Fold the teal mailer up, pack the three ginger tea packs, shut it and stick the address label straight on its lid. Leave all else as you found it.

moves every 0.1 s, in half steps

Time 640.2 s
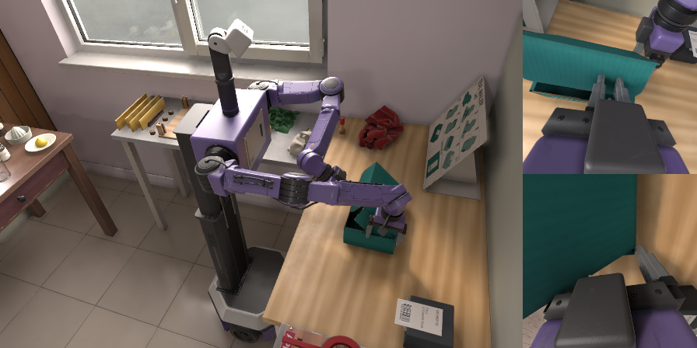C541 R574785468491599505593510464093e500703455 L556761499573563471463500407020e546703590

L522412491520504536500e498456515
L519432491539530516500e497464508
L509466495560564494500e497482500
L503494497572588477500e500496503
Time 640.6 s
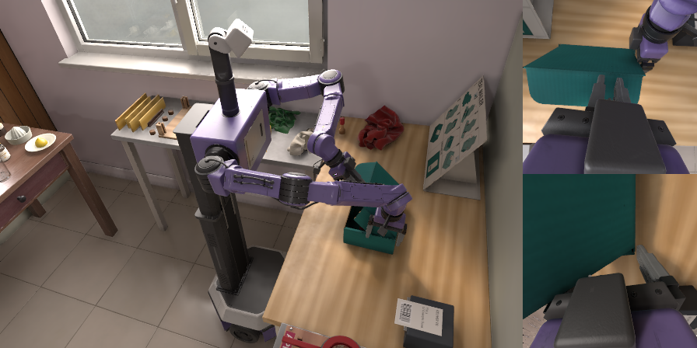C541 R574785468491599505593510464093e500703455 L559748498560576476449515416020e545697592

L503500497575596471500
L503502497576598470500e499494499
L501502499578598469500
L501502499578598469500e500498500
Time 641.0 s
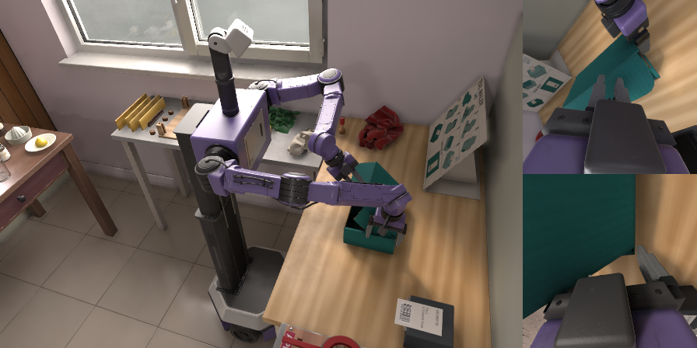C541 R574785468491599505593510464093e500703455 L559748498560577476420554474020e545696592

L501500499572592471500
L503502497550564481500
hold
L501502499506508497500
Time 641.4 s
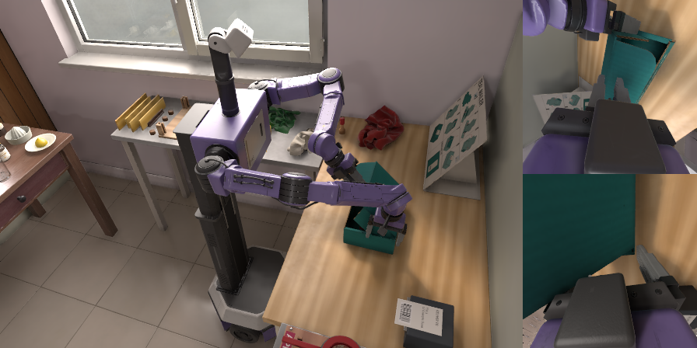C541 R574785468491599505593510464093e500703455 L559748498560577477428564528020e545695592

hold
hold
L510518496500502500530e503518500
L519532494e504526502
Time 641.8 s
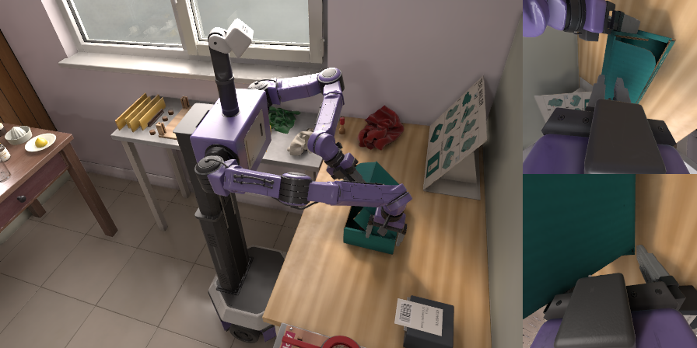C541 R574785468491599505593510464093e500703455 L559749498560576476429564528024e545696592

L526546492500504500500e504534499
L524546491e503528497
L519548494503502503500e503528497
L511550498504500507500
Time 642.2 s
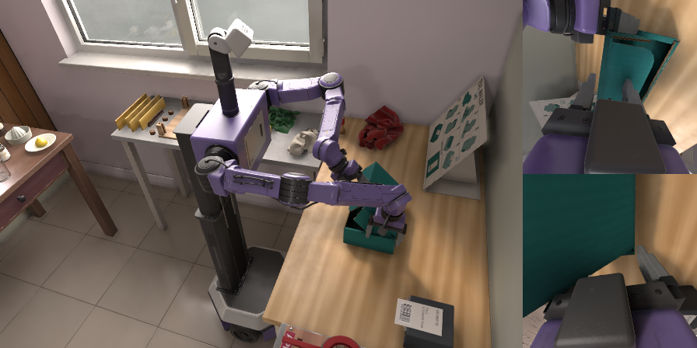C541 R574785468491599505593510464093e500703455 L562756497559577475429564530050e546701592

L503552500505500512500
L497554503507500513500
L497538503
L500522500503500506500
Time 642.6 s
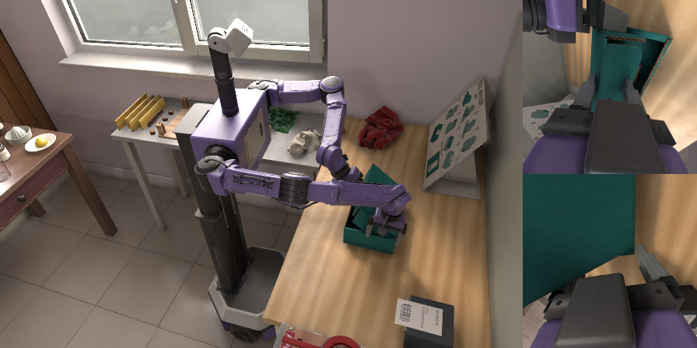C541 R574785468491599505593510464093e500703455 L562764498554581478425558532051e546704591

hold
L503506497
hold
L503506497501500501500
L503514497504500507500
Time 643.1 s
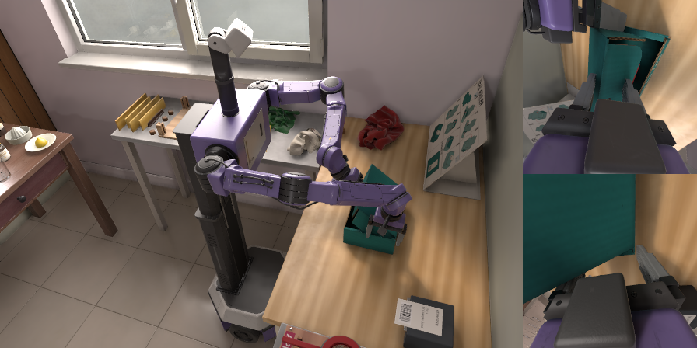C541 R574785468491599505593510464093e500703455 L561765498553582478424557532051e546705591

L503524497507500516500e500518497
L501536499509500519500
L499544501509500519500
L494546503507500516500
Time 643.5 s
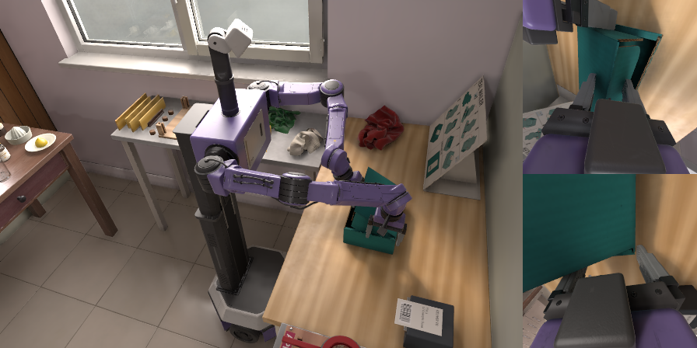C541 R574785468491600505593510464093e500703455 L560770498544588482419548534051e546707590

L493548504507500513500
L490546504504500510500
L490544504e499522496
L494532503e500520503
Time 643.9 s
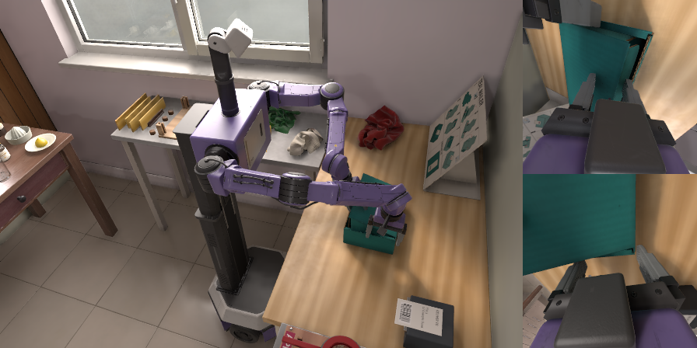C541 R574785468491600505593510464093e500703455 L558777499540590483417543535051e546710590

hold
hold
hold
L497508503507500513507
L490512504512500524500
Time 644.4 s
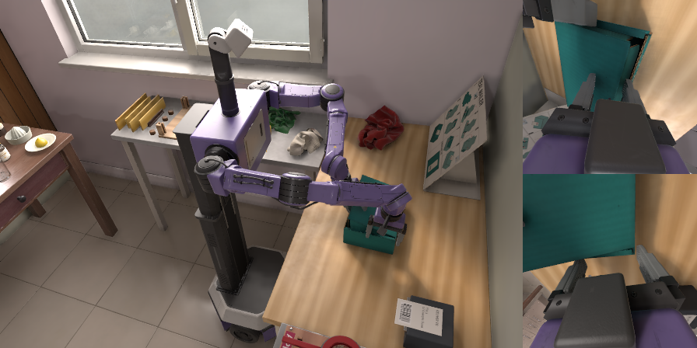C541 R574785468491599505593510464093e500703455 L558778499539591484416542535059e546712590

L489518502516500535500
L491522503516500537500
L493530501516500537500e494524481
R499520499 L497532500514500533500e492528477
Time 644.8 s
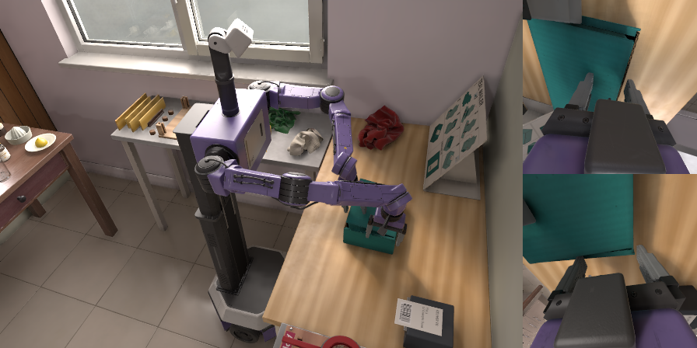C541 R574785468491599505593510464093e500703455 L556782500518598492410520538058e545713587

R503506497 L499530499512500524500
R504490493 L501524499
R503468483496500496500 L501514499503500506500
R500448470493500493500
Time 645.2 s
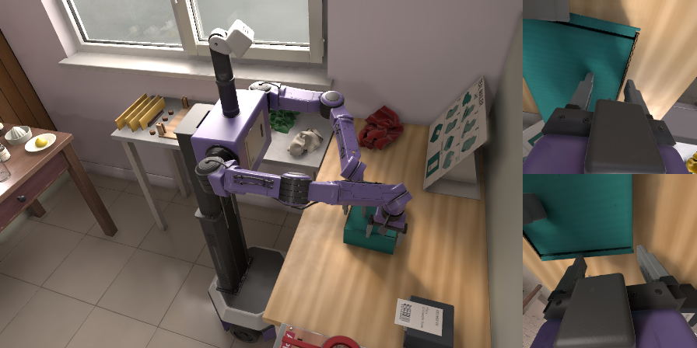C541 R574783467491600504593509464094e500701455 L555785500507600497408508539058e544716584

R493450449485502484500
R484466430478504477500 L501502501
R477484417473508471500e444436440 L506472503
R475492414470508468500e444444446 L512436508501500501500
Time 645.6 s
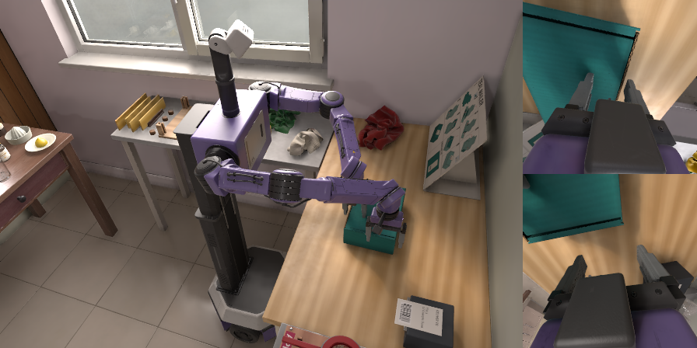C541 R571776456504600492592493461094e493690447 L556785500507600497408507539058e544716584

R473494416470508468500e446452454 L538414520500500503500
R472492417470508468500 L564418539501500504500
R472492417470508468500 L587434555e510478537
R473492418467508468500 L598444561503500506500e507484534
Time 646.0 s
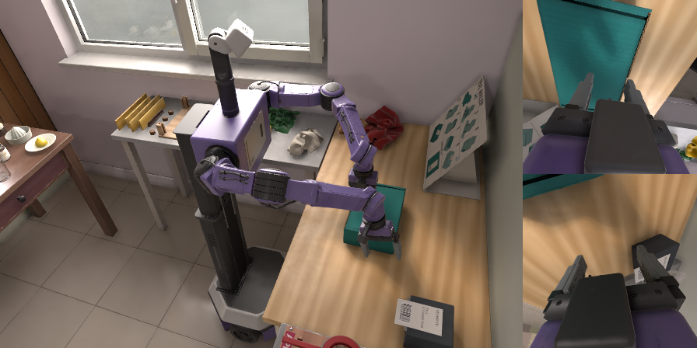C541 R567775441523594474586468460094e483682439 L565770506505600498408505539058e546708589

R473494416469508469500 L603450563503500506500e505488531
R473492416470508468500 L604450562503500506500e504482516
R470492415470508468500 L603450560503500503500e501482510
R470490415469506466500 L597452557503500503500e500484497
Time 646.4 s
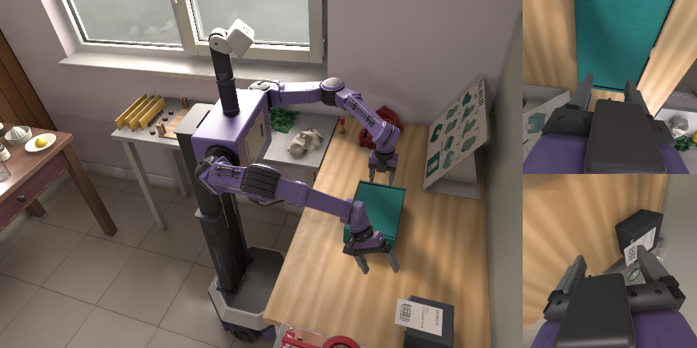C541 R562774426539581456575444464094e477676437 L583761517501600499408501539058e546706593

R469488417467508468500 L565468540e500492497
R473488418469508466500 L532484520501500501500
R479494424471508466500e476528465
R484502430473506465500
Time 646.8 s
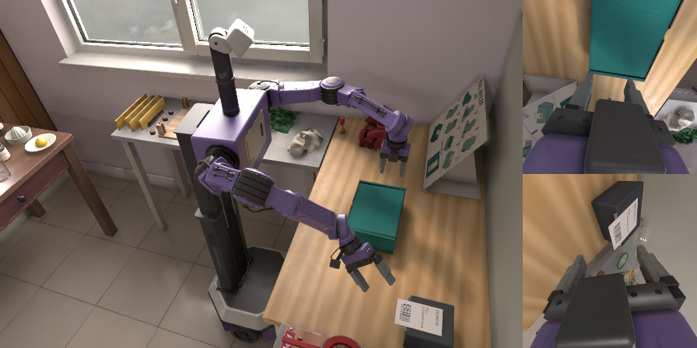C541 R557772412551562440560425474094e472677432 L592757522500600500408500539058e546705593

R496512443474504464500
R510520458477504461500 L500500500
R525532474479502460500
R529538484483500461500
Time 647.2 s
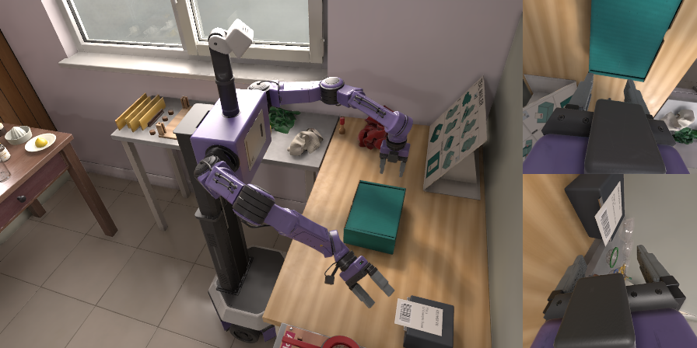C541 R558775403561540431540410484094e473688428 L592757522500600500408500539058e546705593

R523530492488500473500
R510514496495500486500
hold
hold
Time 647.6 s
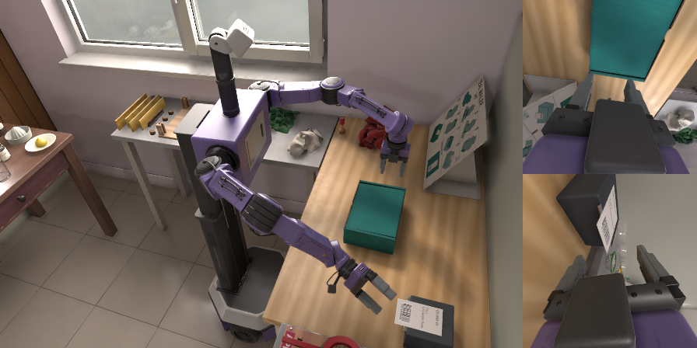C541 R561779402565528430529405489094e476696428 L592757522500600500408500539058e546705593

hold
hold
hold
hold
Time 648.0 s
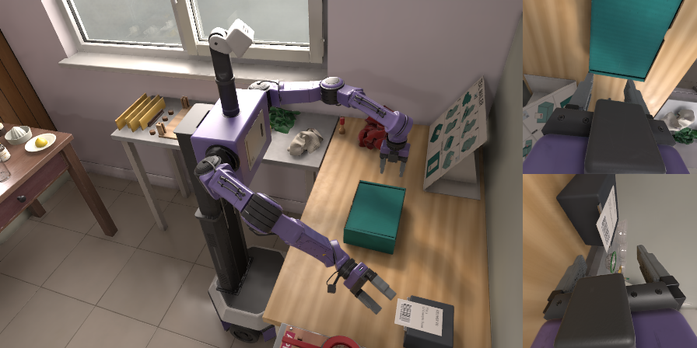C541 R561779402565528430529405489094e476696428 L592757522500600500408500539058e546705593

L499498501
L497498503
hold
hold
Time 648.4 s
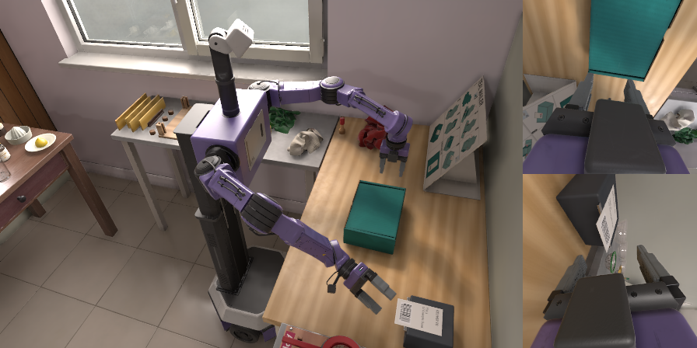C541 R560779402565528430529405489094e476696428 L591757523500600500408500539058e546705593

hold
R511512498499500496460
R521522494497500491460
R534528490496500490460
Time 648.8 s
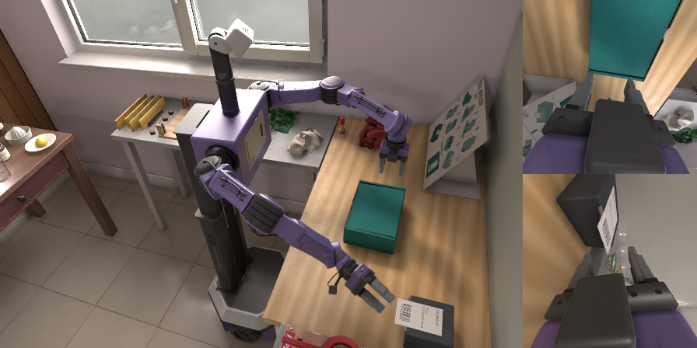C541 R562780402566526429527404489053e478698429 L591756523500600500408500539058e546705593

R537524487496500493477
R542514486497500494500
R539508486
R529502490500500497500
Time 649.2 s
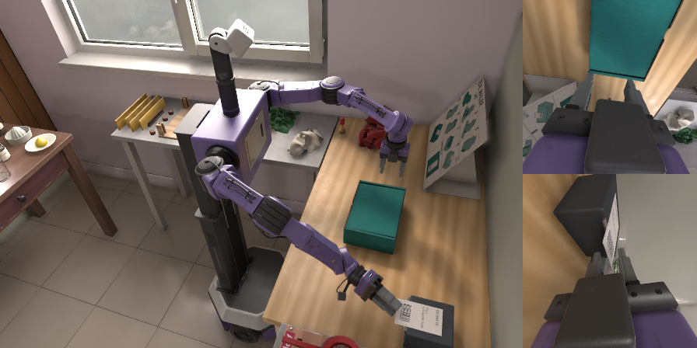C541 R569783399567522429523403491030e483704432 L592757523500600500408500539058e546705593

hold
hold
hold
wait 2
R500500500500500500470
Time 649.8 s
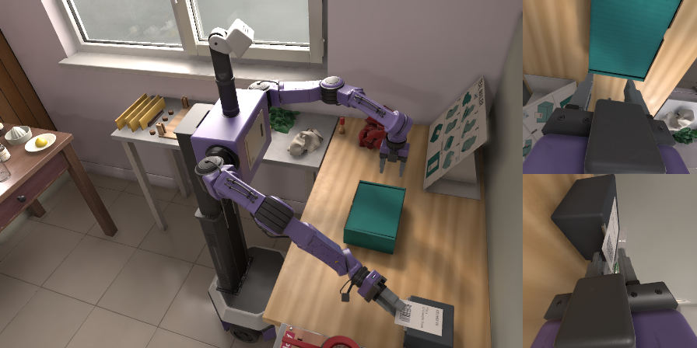C541 R571784398567522429523403491030e484704433 L592757523500600500408500539058e546705593

hold
hold
hold
hold
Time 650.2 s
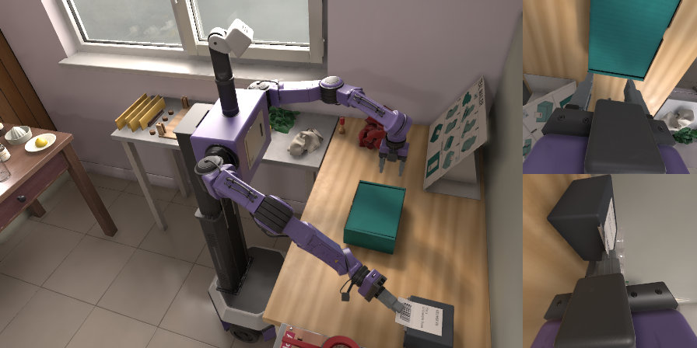C541 R571782398567521429521403492000e484704433 L591756523500600500408500539058e546705593

hold
hold
R497496500
R497478500
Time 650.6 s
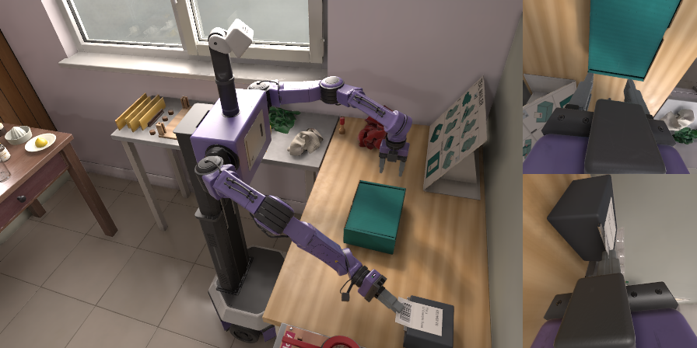C541 R571782398567521429521403492000e484704433 L591756523500600500408500539058e546705593

R493442504e474452484
R488412511e462436480
R486412529e465442483
R487436550
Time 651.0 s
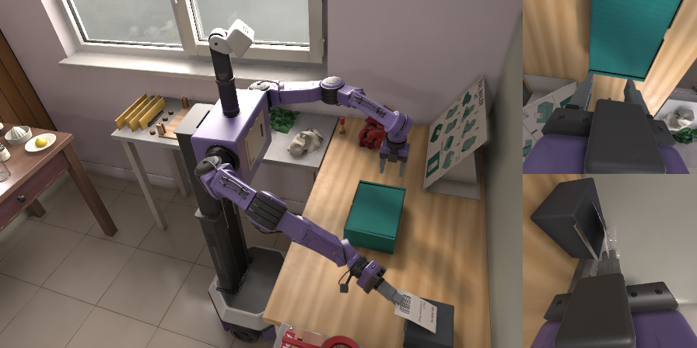C541 R569770400567522429522403491000e479695430 L591756523500600500408500539058e546705593

R492468579499500499500
R495486603
R494498620
R493498624499502499500 L500500500
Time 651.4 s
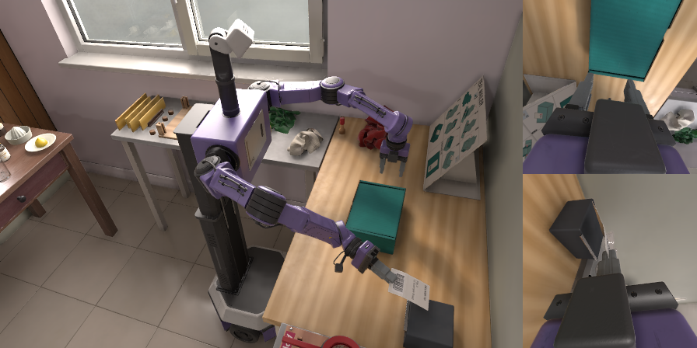C541 R568766416567521429522403491000e480692432 L592757522500600500408500539058e546705593

R491500626497502497500e539516530
R493500624e541524533
R491502623e541526535
R494500623500500497500e544526541
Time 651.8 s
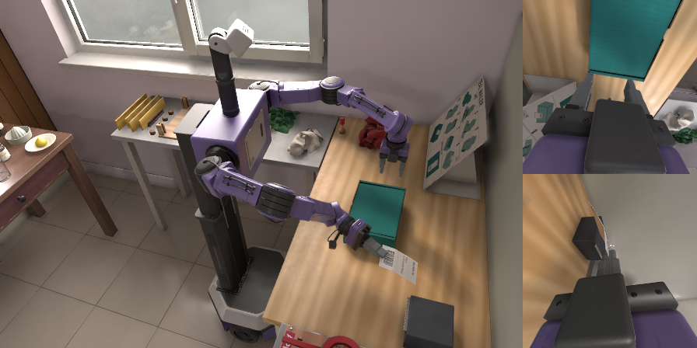C541 R566766439567520428521402492000e487695438 L591757522500600500408500539058e546705593

R493500624e545530545
R493500624499500496500
R491500623
R491500623497502497500
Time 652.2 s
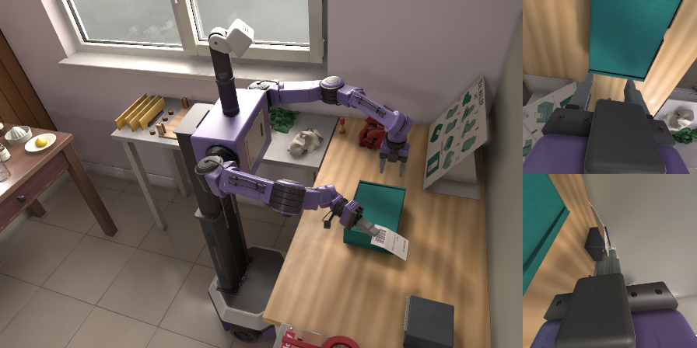C541 R565766461567518428519402492000e495700447 L591757522500600500408500539058e546705593

R491500623e543536569
R493500624500502497500e540538575
R493500624500500497500e538518588
R493500624e540490619
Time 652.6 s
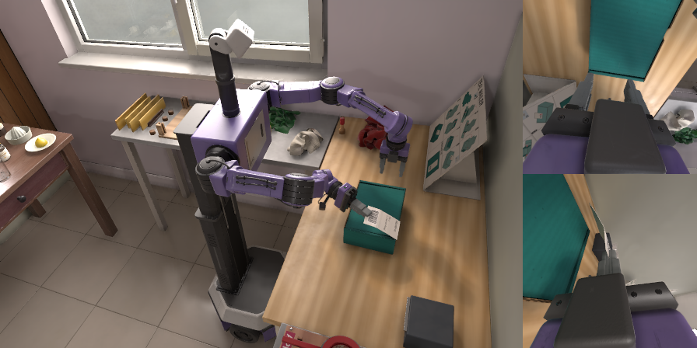C541 R563766483566517427518402492000e503706460 L592757522500600500408500539058e546705593

R491498623499500499500e534476633
R492498617e523484624
R493500580499500499500e511502580
R496500539
